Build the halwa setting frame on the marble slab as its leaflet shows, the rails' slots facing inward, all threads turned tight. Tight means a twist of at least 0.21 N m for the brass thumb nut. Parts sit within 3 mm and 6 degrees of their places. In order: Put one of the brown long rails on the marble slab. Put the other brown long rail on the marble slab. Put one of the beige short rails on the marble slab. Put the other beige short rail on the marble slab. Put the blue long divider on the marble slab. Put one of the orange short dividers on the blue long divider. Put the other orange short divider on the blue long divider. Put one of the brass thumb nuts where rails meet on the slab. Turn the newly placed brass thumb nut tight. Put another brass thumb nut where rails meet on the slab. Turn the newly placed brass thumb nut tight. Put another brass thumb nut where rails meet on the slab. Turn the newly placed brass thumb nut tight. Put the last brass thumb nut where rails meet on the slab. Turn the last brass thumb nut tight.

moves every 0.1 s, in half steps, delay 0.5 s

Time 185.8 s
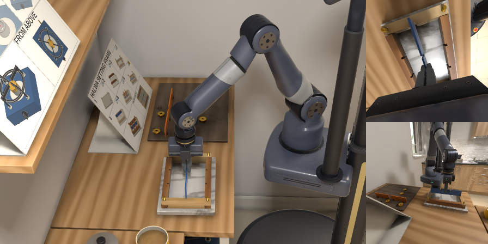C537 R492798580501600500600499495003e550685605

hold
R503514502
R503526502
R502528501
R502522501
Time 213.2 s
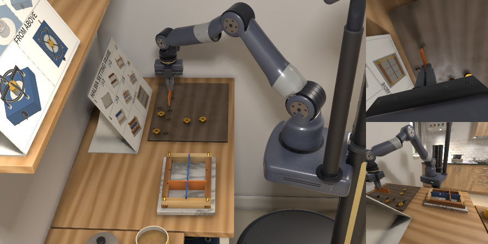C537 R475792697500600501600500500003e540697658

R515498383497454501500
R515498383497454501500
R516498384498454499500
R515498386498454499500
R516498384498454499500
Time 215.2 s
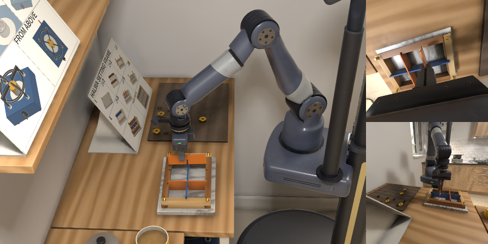C537 R487793589500600500503500600003e551683610

hold
R502500504
hold
R501498503
hold
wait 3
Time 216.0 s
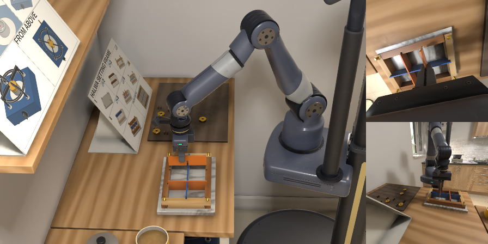C537 R487793590500600500503500600003e551683610

hold
R504504501
R507512500
R504516501
R502518501
R502518501
R503514502
R503512502
R502510501
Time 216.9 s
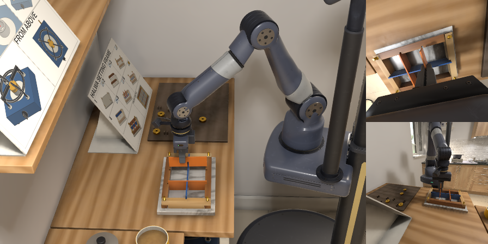C537 R488795589500600500504500600003e550684610

R502508501
hold
hold
R502494501499500504500
R503480502
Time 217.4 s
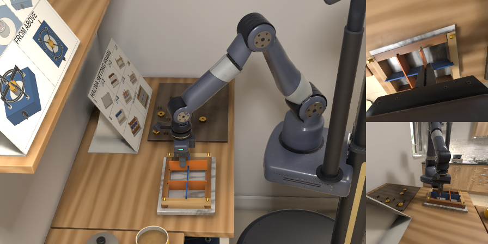C537 R488799589501600500503500600003e548685609

R503466502499500504500
R502462501
R500474500
hold
hold
hold
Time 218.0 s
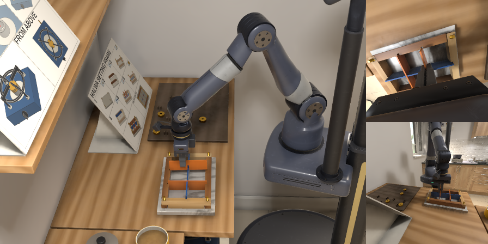C537 R488797589499600500503500600003e550683610

hold
hold
hold
R502506504
R502514504
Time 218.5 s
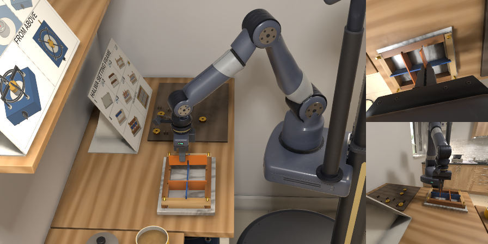C537 R488792589499600500503500600003e552682610

R501520503
R502520501
R502516501
R502514501
R502512501
R502510501
R501508503
hold
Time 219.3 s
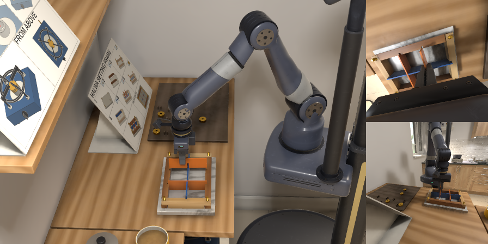C537 R488797589499600500503500600003e549684610

hold
hold
R503492502501500506500
R503480502
R502466501499500504500
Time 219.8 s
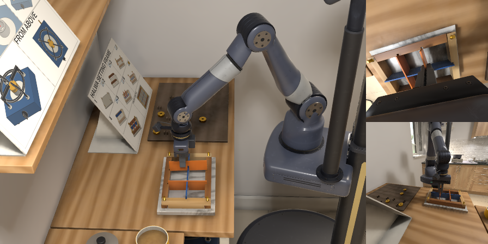C537 R488799589500600499503501600003e548685609

R502462501
R502474501500500500500
R502490501
hold
hold
hold
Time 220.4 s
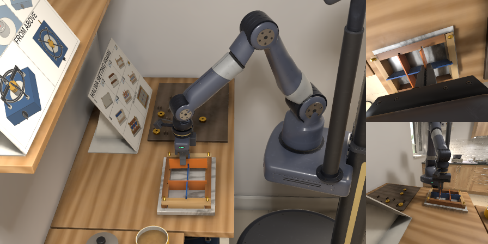C537 R488795589497600500504501600003e552682610

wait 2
R501506503
R499516502
R500520500
R502520501
R502516501
R502512501
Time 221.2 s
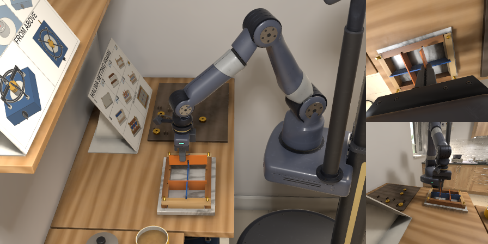C537 R488793589497600500504500600003e552682610

R503512502
R503512502
hold
hold
R501498503
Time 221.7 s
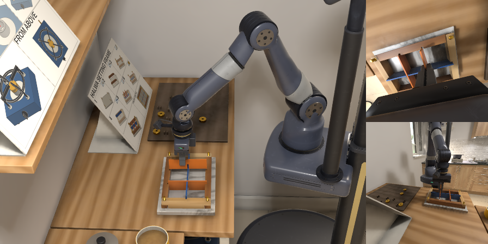C537 R488798589497600500504500600003e549684609

hold
R502500501
R502502501
R503504502
R503508502
R502512501
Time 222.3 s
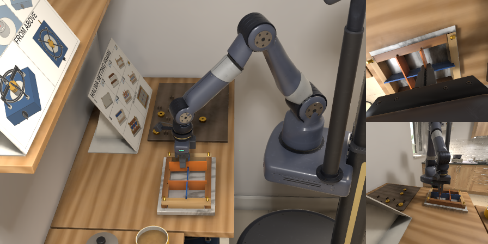C537 R488800589497600500504500600003e548685609

R502508501
hold
hold
R502508501
R502518501
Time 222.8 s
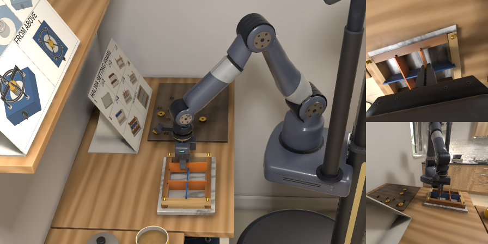C537 R488802589497600500504500600003e547685609

R502518501
R502510501
R502504501
hold
hold
R502500501500498500517
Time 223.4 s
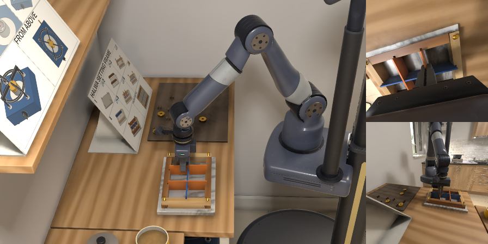C537 R488805589497600500504500600003e545687608

hold
hold
hold
hold
hold
